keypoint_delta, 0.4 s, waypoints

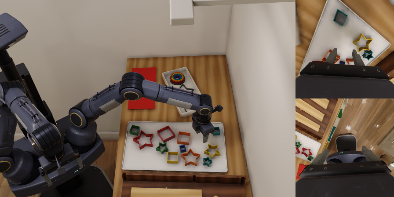R -377 1048 606, 0 100 0, -85 0 -53, 110. L 155 1290 914, 0 100 1, 41 1 -91, 49. Base. Camera 1358, -6 74 67, 100 8 0

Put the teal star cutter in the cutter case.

R500500500500500500500500500 L517511393491500496508501503 B500500500
